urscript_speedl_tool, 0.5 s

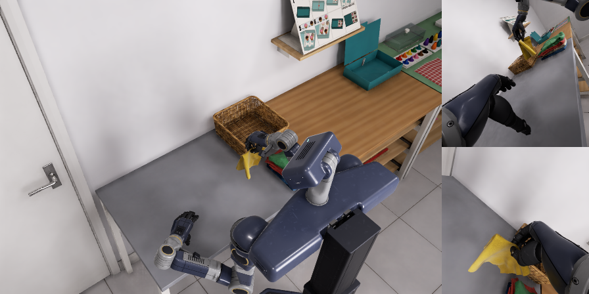R 133 1339 1241, -17 97 17, -68 -24 69, 0, tips 16 47 120, 21 61 124, 4 62 124, -12 59 121, -28 61 109. L -123 1454 909, 16 86 48, -27 50 -82, 96, tips 15 9 124, 21 -103 125, 4 -103 126, -12 -104 122, -27 -100 104. Base. Camera 2389, 0 73 69, 100 0 0

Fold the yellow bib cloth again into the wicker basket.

speedl(in_tool([-0.030, -0.005, -0.001, 0.00, 0.01, -0.03]), a=5) # right
rq_move(255) # right
set_thumb([0.000, 0.000, 0.000]) # right
set_index([0.000, 0.000, 0.000]) # right
set_middle([0.000, 0.000, 0.000]) # right
set_ring([0.000, 0.000, 0.000]) # right
set_little([0.000, 0.000, 0.000]) # right
speedl(in_tool([0.000, -0.001, 0.000, 0.00, 0.00, 0.00]), a=5) # left
rq_move(1) # left
set_thumb([0.000, 0.000, 0.000]) # left
set_index([0.000, 0.000, 0.000]) # left
set_middle([0.000, 0.000, 0.000]) # left
set_ring([0.000, 0.000, 0.000]) # left
set_little([0.000, 0.000, 0.000]) # left
set_base([0.000, 0.000, 0.000])
